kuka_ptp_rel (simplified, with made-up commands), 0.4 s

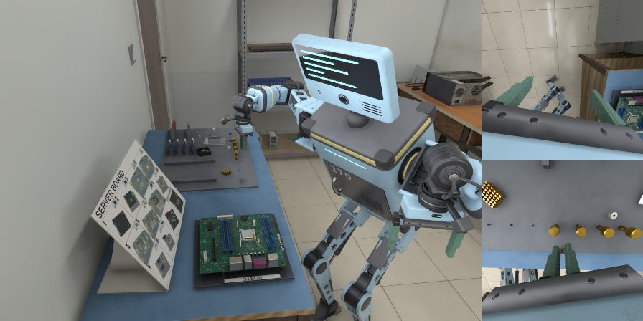R joints 115 125 -78 134 -83 91 24, 222 -521 66, 0 1 -100, -25 -97 -1, 11. L joints 153 75 -87 117 114 -115 93, 380 379 225, -1 0 -100, 71 -71 -1, 110. Torso joints 323. Base. Camera 1019 610 751, -50 -72 -48, -82 57 -1

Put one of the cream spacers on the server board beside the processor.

R: PTP_REL {A1 -4.36, A2 -10.97, A3 17.12, A4 -1.10, A5 8.59, A6 8.34, A7 11.12}
R: GRIP(0.0)
L: PTP_REL {A1 0.04, A2 -0.04, A3 0.02, A4 -0.07, A5 0.02, A6 -0.05, A7 -0.01}
